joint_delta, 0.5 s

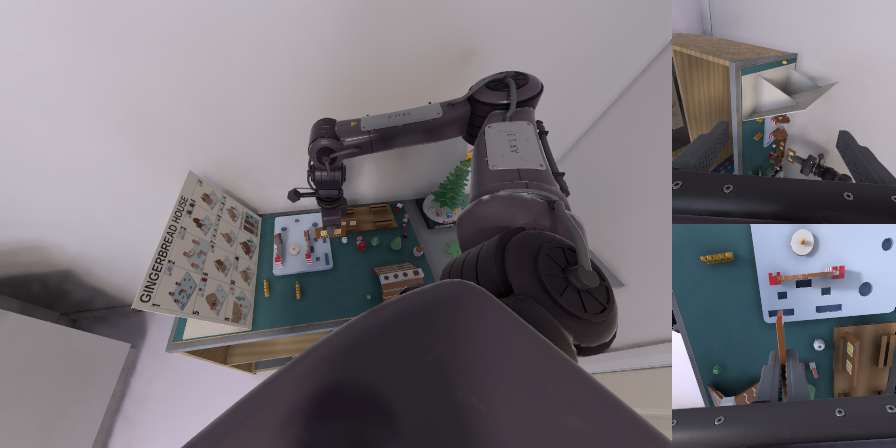R joints 104 59 -115 111 -75 2 -99, 431 -274 186, 0 0 -100, 86 -51 0, 4. L joints 105 146 -87 122 -72 47 138, 262 439 364, 66 -56 -50, 45 -23 86, 110. Torso joints 861. Base. Head -38 52. Camera 112 -46 715, 48 -38 -79, -61 -79 0

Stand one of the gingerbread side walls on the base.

R500278486387552560610496 L500501504501498502501500 T499 B500500500
